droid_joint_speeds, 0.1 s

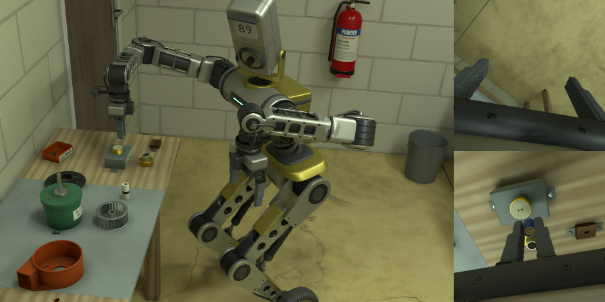R joints 105 39 -94 95 103 -95 -90, 459 -167 104, -1 0 -100, -56 -83 0, 16. L joints 3 113 15 109 117 -99 23, 331 400 185, 0 0 -100, 0 100 0, 110. Torso joints 220. Base. Camera 1035 1450 1028, -45 -74 -50, -87 50 5

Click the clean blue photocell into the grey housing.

[-0.04, -0.13, 0.00, -0.20, -0.03, 0.00, -0.08, 1.00, -0.01, 0.00, 0.00, -0.01, 0.00, 0.00, -0.01, 0.00, 0.000, 0.000, 0.000, 0.00]
